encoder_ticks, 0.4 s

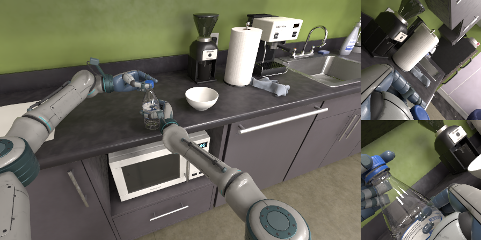R joints 86 -23 80 33 -26 17 12, 669 365 79, 18 98 -12, 98 -16 15, 40, tips 15 14 122, 21 72 122, 4 66 123, -12 67 119, -27 71 108. L joints 105 58 74 48 24 -79 24, 665 338 187, -3 -99 -10, -100 3 1, 12, tips 15 -24 122, 15 -65 123, 7 -37 87, -9 -31 79, -18 -32 70. Torso joints 683. Camera 132 31 456, 76 29 -58, 35 -94 0
3027,1784,2962,2423,1749,2245,2186,40,15,14,122,21,72,122,4,66,123,-12,67,119,-27,71,108,3239,2710,2888,2589,2321,1153,2325,12,15,-24,122,15,-65,123,7,-37,87,-9,-31,79,-18,-32,70,683

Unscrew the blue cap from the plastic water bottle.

3026,1782,2962,2420,1749,2243,2186,25,13,42,114,21,56,119,5,55,118,-11,60,118,-27,71,108,3238,2708,2888,2591,2321,1156,2322,0,16,-39,119,17,-52,120,7,-36,85,-9,-31,77,-17,-32,69,683
